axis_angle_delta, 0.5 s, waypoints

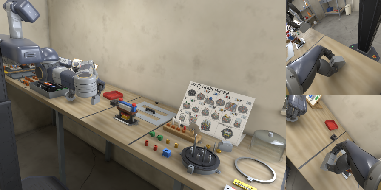R 378 -229 162, -1 -1 -100, 94 34 -1, 39, tips 15 17 124, 23 71 126, 7 70 125, -11 43 56, -22 42 51. L 406 97 56, -23 10 -97, 42 91 -1, 19, tips 15 -29 124, 23 -63 126, 6 -63 125, -10 -42 56, -22 -41 51. Base. Camera -463 -1237 658, 75 56 -34, 62 -78 9

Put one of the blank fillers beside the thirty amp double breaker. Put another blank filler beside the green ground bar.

right position: 0.0 0.0 0.0; gripper: 2.4; thumb: 0.1 2.2 -0.5; index: -0.1 -1.1 -0.3; middle: 0.0 -1.1 -0.4; ring: 0.0 0.0 0.0; little: 0.1 -0.1 0.1
left position: 1.1 -0.8 -0.7; rotation: 0.23 0.85 0.47 40.8; gripper: 0.5; thumb: 0.2 -2.0 -0.6; index: -0.1 1.0 -0.3; middle: -0.1 0.8 -0.3; ring: 0.0 0.0 0.0; little: 0.1 0.1 0.0
base: 0.0 0.0 0.0
